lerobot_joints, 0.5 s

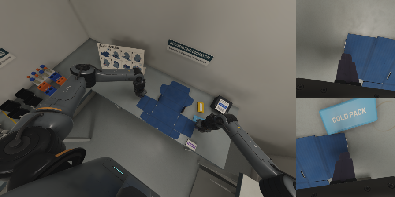R joints 64 37 -95 76 -64 -15 -54, 490 -251 859, 0 0 -100, 1 -100 0, 0. L joints 63 40 -94 78 -64 -16 -54, 484 274 860, 0 0 -100, 1 -100 0, 0. Torso joints 558. Base. Camera 209 30 1667, 33 20 -92, 53 -85 0
{"right_j1.pos": 63.5, "right_j2.pos": 36.7, "right_j3.pos": -94.8, "right_j4.pos": 76.2, "right_j5.pos": -64.1, "right_j6.pos": -15.4, "right_j7.pos": -53.9, "right_grip.pos": 0, "left_j1.pos": 62.9, "left_j2.pos": 39.9, "left_j3.pos": -94.3, "left_j4.pos": 77.8, "left_j5.pos": -63.8, "left_j6.pos": -15.6, "left_j7.pos": -54.3, "left_grip.pos": 0, "t1.pos": 558.4, "forward.pos": 0.0, "left.pos": 0.0, "turn_left.pos": 0.0}

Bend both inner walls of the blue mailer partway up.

{"right_j1.pos": 59.2, "right_j2.pos": 38.1, "right_j3.pos": -96.9, "right_j4.pos": 73.2, "right_j5.pos": -58.1, "right_j6.pos": -15.9, "right_j7.pos": -58.5, "right_grip.pos": 0, "left_j1.pos": 59.3, "left_j2.pos": 41.3, "left_j3.pos": -97.9, "left_j4.pos": 74.8, "left_j5.pos": -56.7, "left_j6.pos": -15.4, "left_j7.pos": -58.4, "left_grip.pos": 0, "t1.pos": 557.8, "forward.pos": -0.1, "left.pos": 0.2, "turn_left.pos": 0.0}
